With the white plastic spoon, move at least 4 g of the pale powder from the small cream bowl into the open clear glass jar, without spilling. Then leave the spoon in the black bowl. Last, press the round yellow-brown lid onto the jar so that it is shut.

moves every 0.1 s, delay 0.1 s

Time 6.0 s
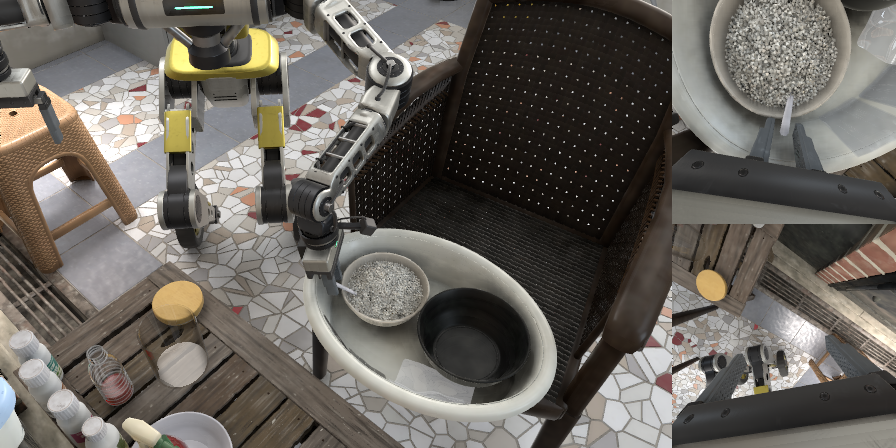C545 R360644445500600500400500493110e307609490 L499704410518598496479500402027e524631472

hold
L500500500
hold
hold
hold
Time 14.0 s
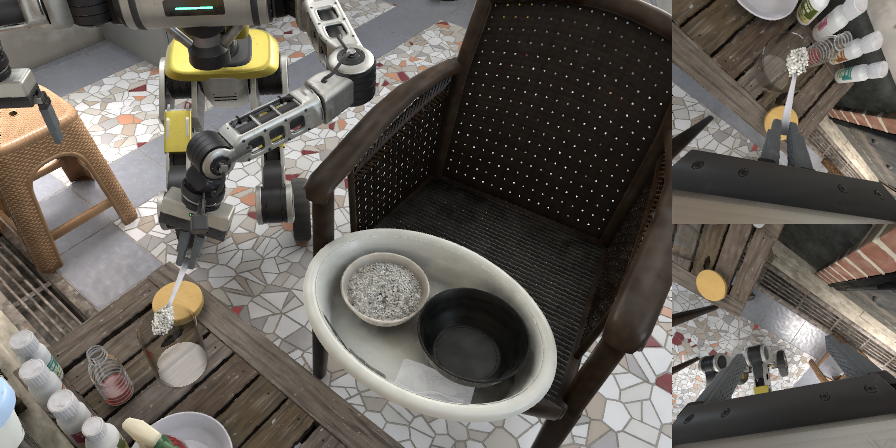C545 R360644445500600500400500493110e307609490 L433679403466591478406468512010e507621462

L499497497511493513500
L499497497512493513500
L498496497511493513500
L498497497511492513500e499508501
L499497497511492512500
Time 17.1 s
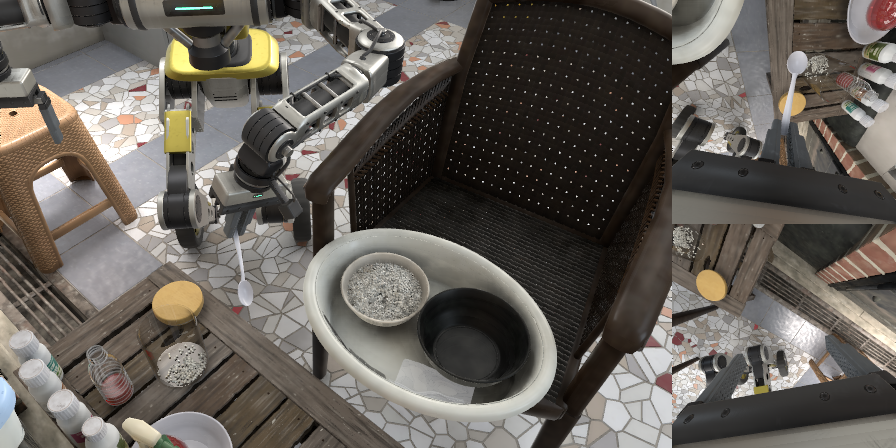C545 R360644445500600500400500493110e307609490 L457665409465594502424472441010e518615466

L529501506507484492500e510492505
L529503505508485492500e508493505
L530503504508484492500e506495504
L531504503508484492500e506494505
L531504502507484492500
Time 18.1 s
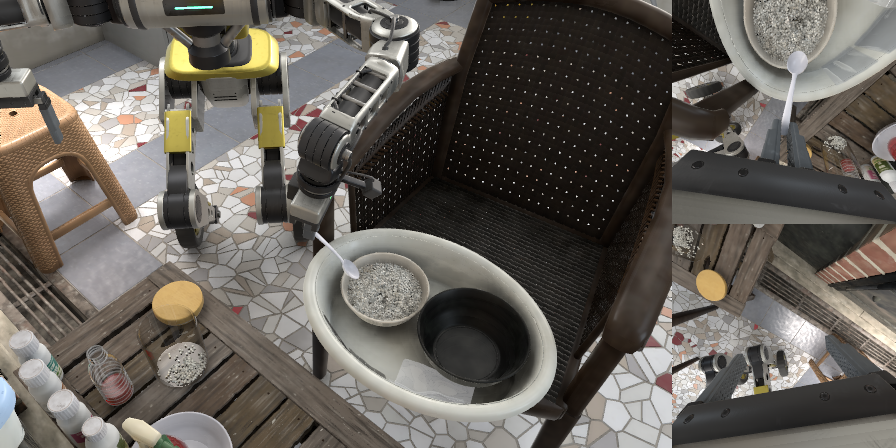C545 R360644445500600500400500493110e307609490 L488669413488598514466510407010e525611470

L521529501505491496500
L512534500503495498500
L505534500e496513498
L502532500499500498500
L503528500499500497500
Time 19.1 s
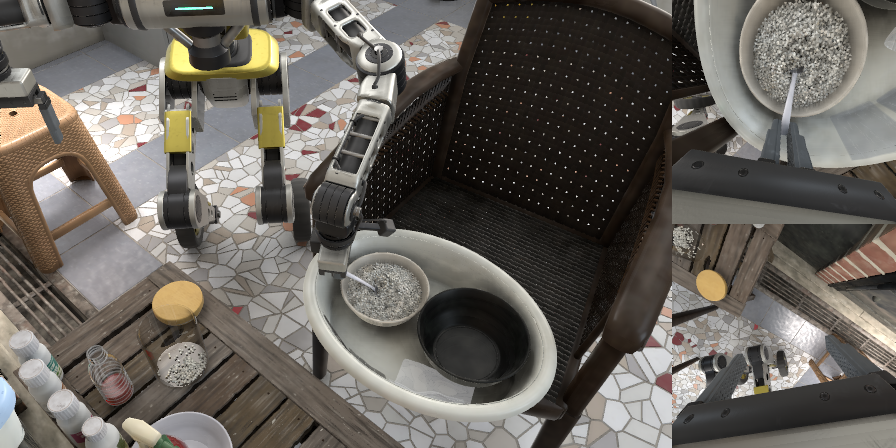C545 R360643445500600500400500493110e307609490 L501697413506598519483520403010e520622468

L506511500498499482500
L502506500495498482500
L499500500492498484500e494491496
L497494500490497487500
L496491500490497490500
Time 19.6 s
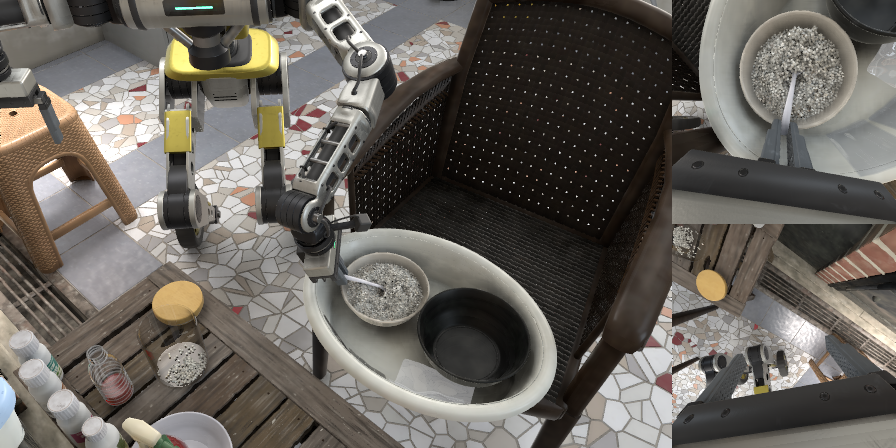C545 R360643445500600500400500493110e307609490 L503700413535593511492515401010e515622465

L497492500495498492500
L497492500503500493500
L498495499511501494500
L498498499516502495500
L498500500518503495500
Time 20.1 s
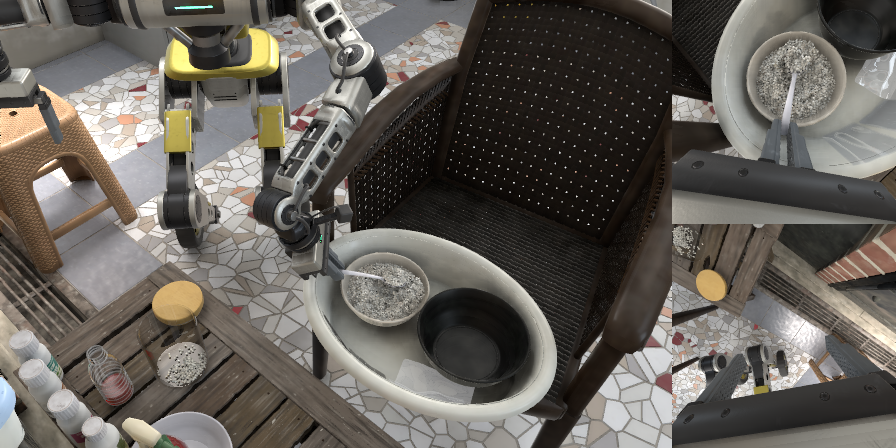C545 R360644445500600500400500493110e307608490 L501697412546588512495516401010e510619463

L498500500518503495500
L498500501515502496500
L499499501511502497500
L500499500506501498500
hold
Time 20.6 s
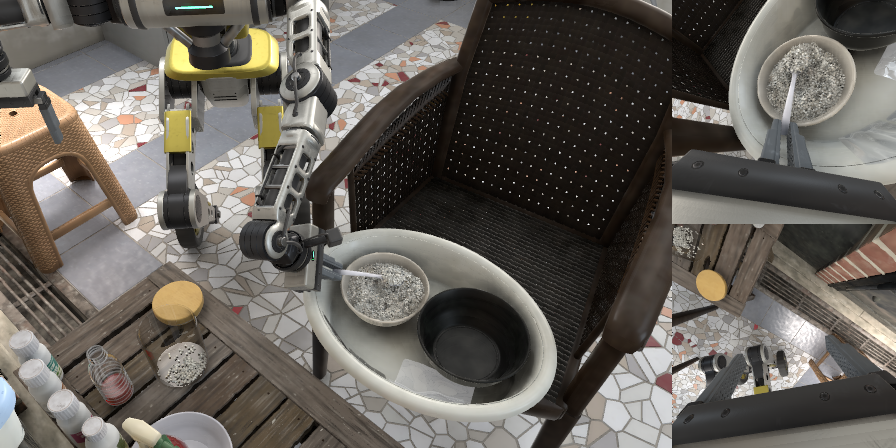C545 R360644445500600500400500493110e307608490 L500696413554577535493545411010e487629460

hold
hold
hold
hold
L499498500499501500500
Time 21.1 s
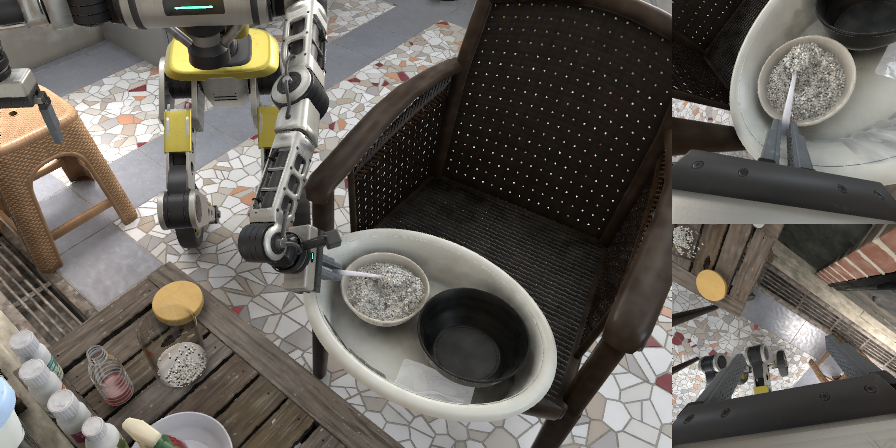C545 R360644445500600500400500493110e307608490 L500696413554576535493546411010e484631460

L496495500
L492490500497502500500
L488487501496504501500
L485481501495506501500
L481478501494507501500
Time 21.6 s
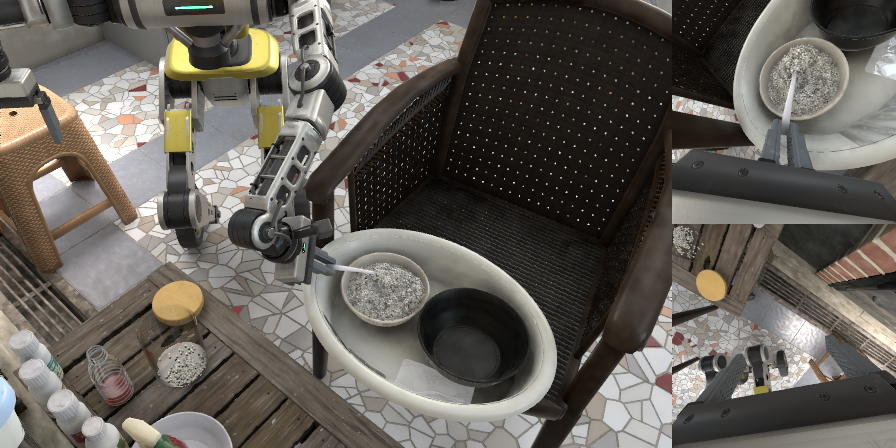C545 R360644445500600500400500493110e307608490 L496692413555578528488541409010e492625459

L479476501493508501500e515474500
L478476502493509501500e511475500
L476478502494511501500e506479500
L474481502495512501500e501483500
L472485503496514501500e498485500
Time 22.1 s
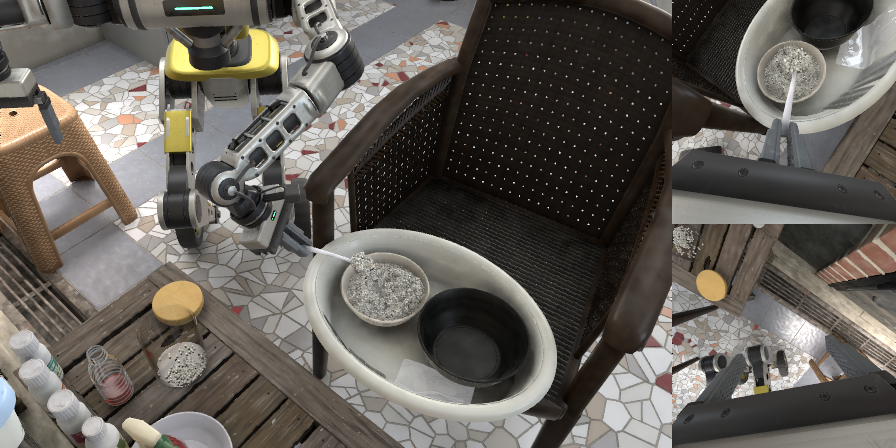C545 R360643445500600500400500493110e307609490 L485680413557582508472529409010e499612459

L471490504496517500500e497488500
L472494503497519500500e494491499
L473499503499519500500
L475502503500519500500
L476503503500519501500
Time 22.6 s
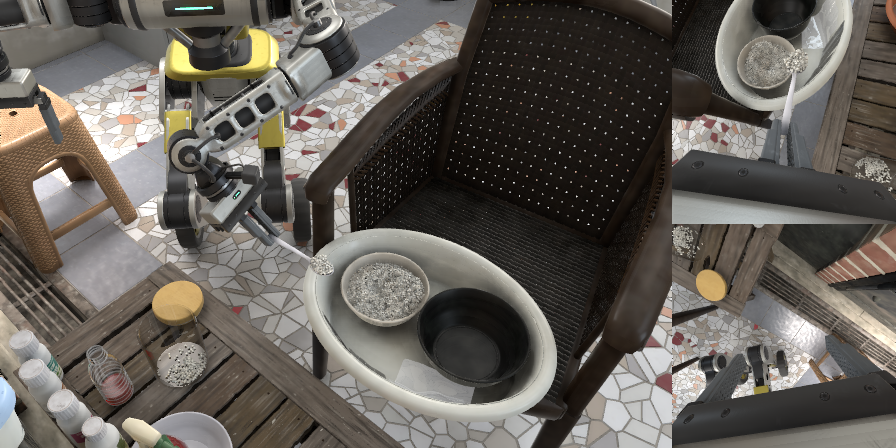C545 R360644445500600500400500493110e307609490 L470676415556582486444525421010e497606459

L477504502500519501500
L478504501500520500500
L479504500500520500500
L480504499500519500500
L480504497500519500500
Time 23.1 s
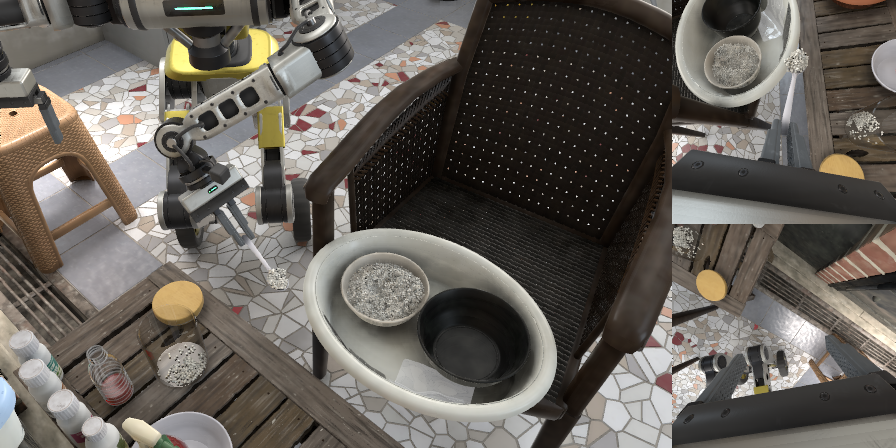C545 R360644445500600500400500493110e307609490 L458678416547582467419524446010e494606459

L480504496500520500500e497496500
L482504496500520500500e498496500
L483504495500519500500e499498500
L482504493500519501500
L482504492500519501500
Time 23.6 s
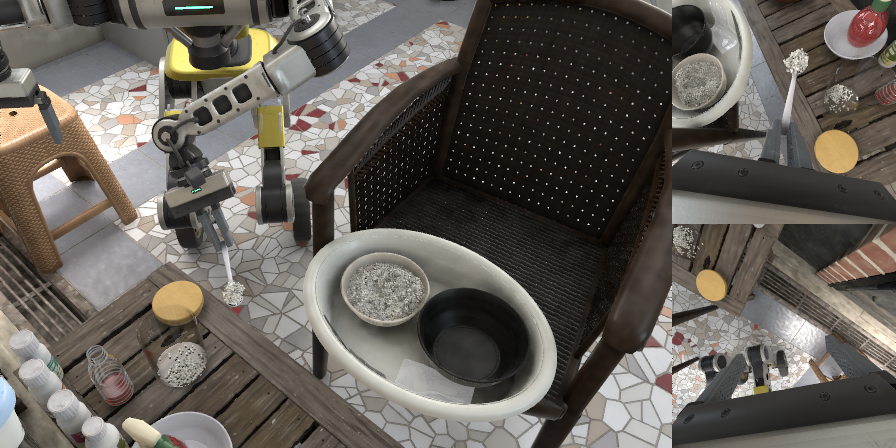C545 R360644445500600500400500493110e307609490 L449680414534582454406525475010e493605458

L483504490500520500500
L483504489500520500500
L484503488499518500500
L486503489499517500500
L487503490500515501500
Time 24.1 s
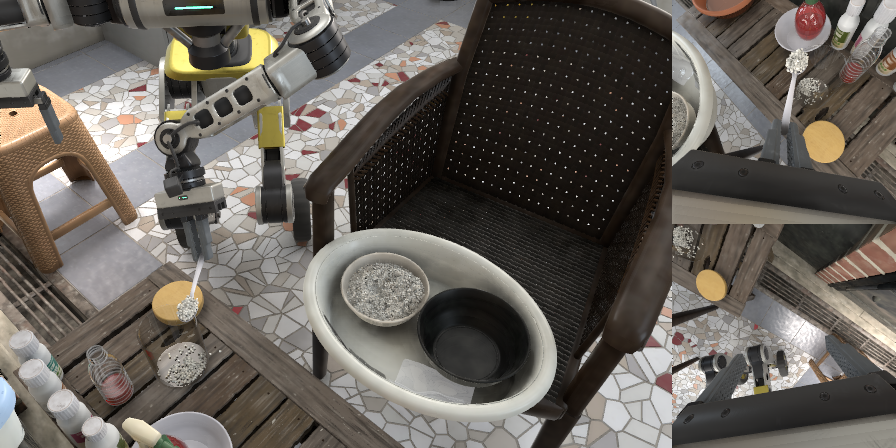C545 R360644445500600500400500493110e307609490 L440682409516582445404525509010e493605458

L490502491500512501500
L493502494500508500500
L496501496500504500500
hold
L499500500
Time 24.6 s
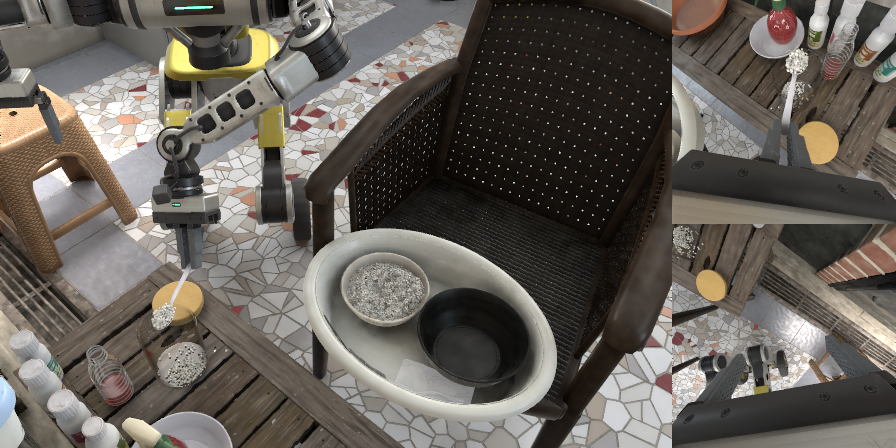C545 R360644445500600500400500493110e307609490 L435683405504582443407524528010e493606458

L500500500500500500500
L500500500
hold
hold
L499499500503499504500
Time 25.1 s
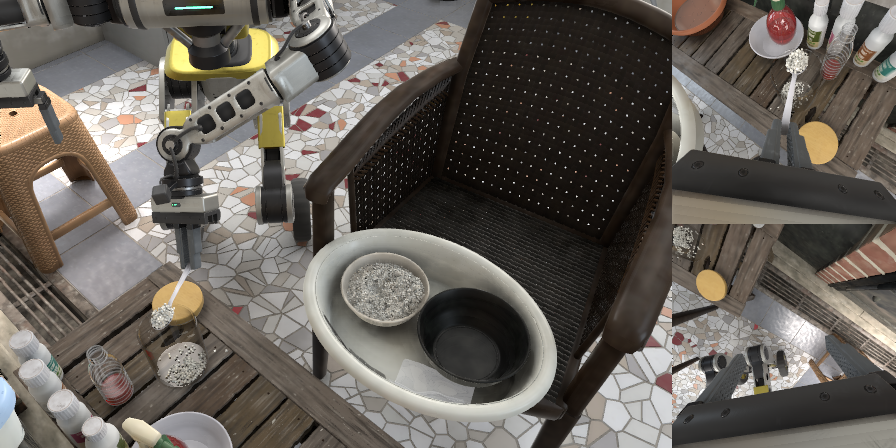C545 R360644445500600500400500493110e307609490 L435683405504582443407524528010e493606458

L498498500507498509500
L499497499510497512500
L498496499512497514500
L498495499512496514500
L499495499512496514500
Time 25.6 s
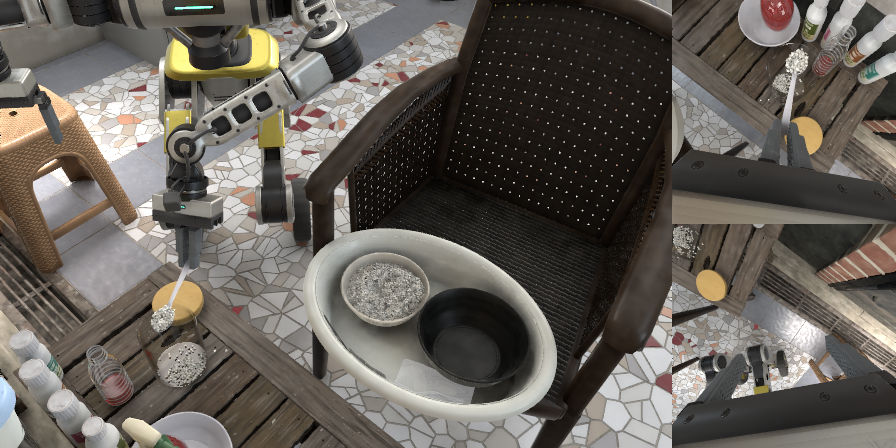C545 R360644445500600500400500493110e307609490 L434682404491589456403502525010e499608459

L499496499512496515500
L499496498512495515500
L499497498512495515500
L499497498512495515500
L500497498511494514500e508510503
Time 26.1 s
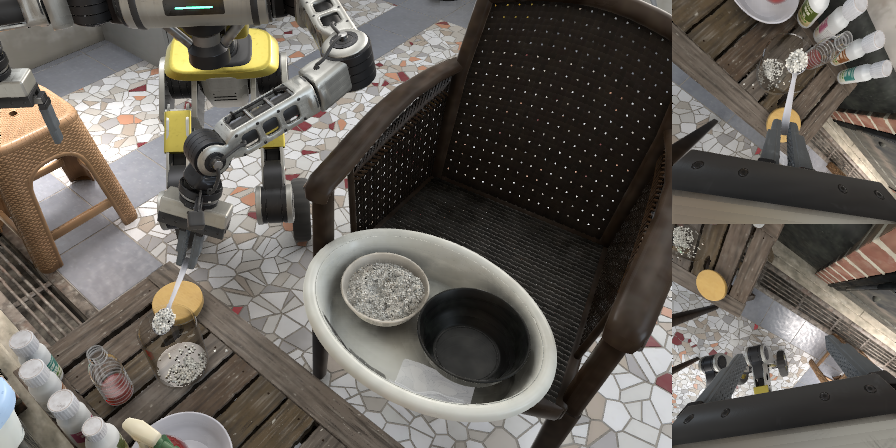C545 R360644445500600500400500493110e307609490 L433680404471592473405475515010e505613461

Re500497501 L499496498511494514500
L499496497510493514500
L499497498510492515500
L498498498510492515500
L499498498510492514500
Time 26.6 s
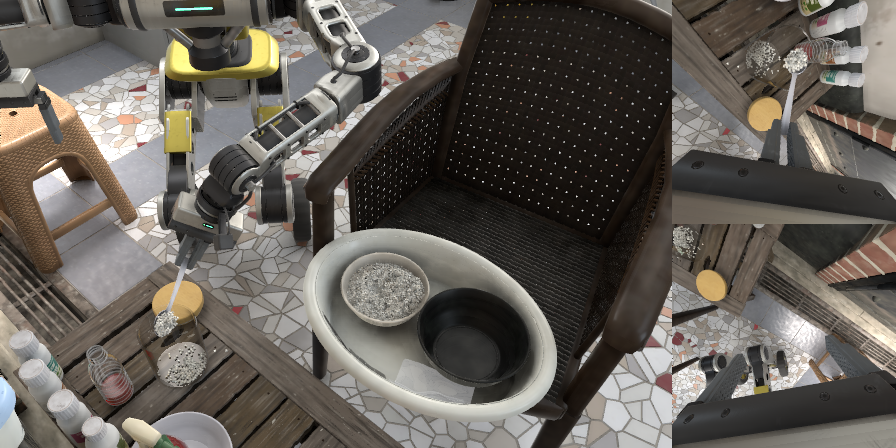C545 R360644445500600500400500493110e307608490 L433678403447584487416446494010e509620462

L499498498510492514500
L499497498510491514500
L499498497510491514500
L500498497510491514500
L501498497509492512500
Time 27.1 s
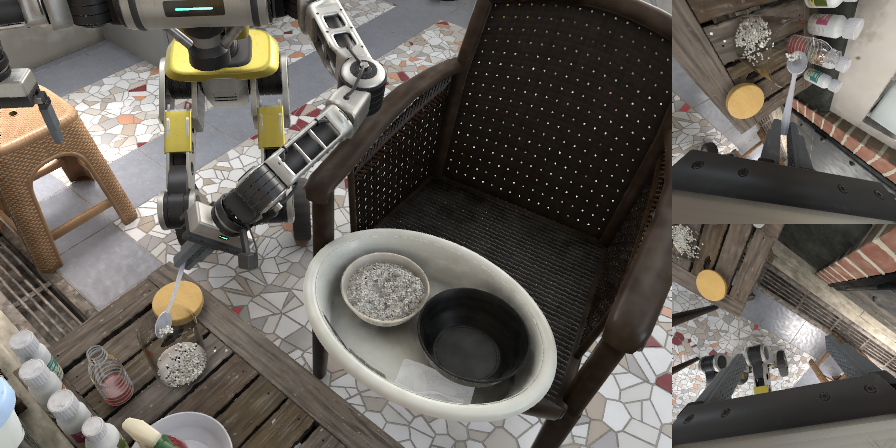C545 R360644445500600500400500493110e307608490 L432677401429570492435430470010e511628465

L500498498507494510500
L499499499504496506500
hold
hold
hold
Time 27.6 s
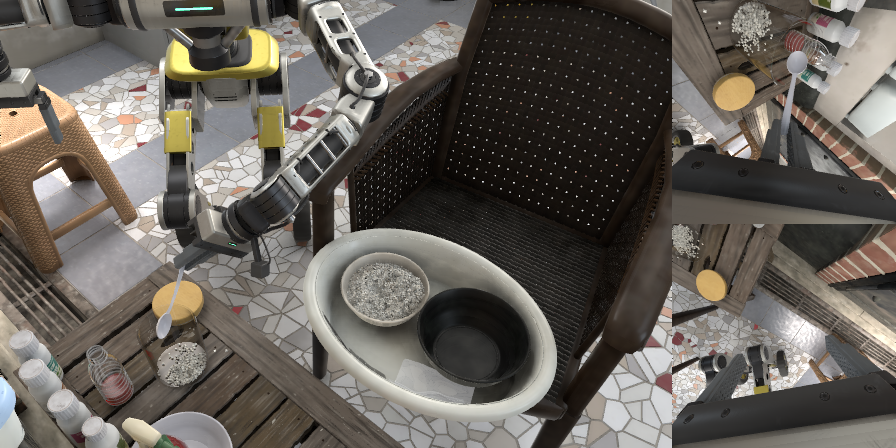C545 R360644445500600500400500493110e307608490 L432676400421561492446426459010e512633466

hold
L502495500499503497500e498491497
L505489500498505493500e497482493
L508482499497508489500
L511480499497510486500
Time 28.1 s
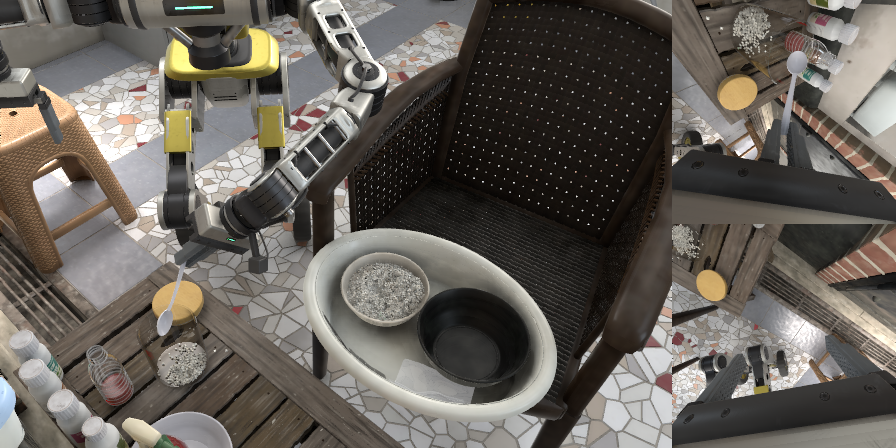C545 R360644445500600500400500493110e307607490 L434673400425566494440429464010e512629465

L520481499497508485500
L529486499497506486500
L538493499498503487500
L544497498499500488500e515484505
L547498498499499489500e517486507
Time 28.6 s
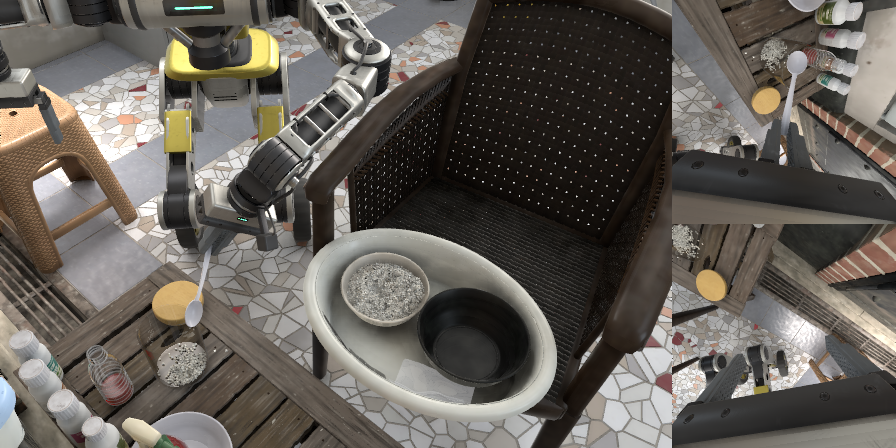C545 R360644445500600500400500493110e307607490 L448666400444583498420445474010e513618464

L547499498499499489500e515488506
L547500498499498489500e514489506
L547500498499498489500
L547500499499499488500
L547501498499499488500
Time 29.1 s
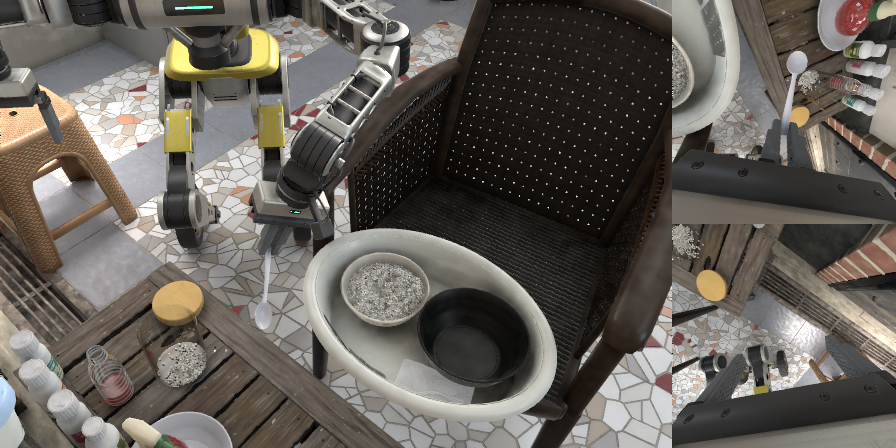C545 R360643445500600500400500493110e307607490 L473665399462592495412462473010e521612468

L548501497499498488500
L548501498499498489500
L547501498499499489500e507492504
L547502498499499488500
L547502497499499488500
